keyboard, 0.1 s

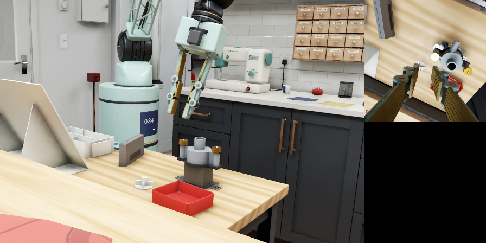R 2 168 1056, -25 95 -16, 91 18 -38, 32. Camera 1196, 1 19 98, 100 -4 0

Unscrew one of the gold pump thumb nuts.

> d2 f5 w1 e7 l3
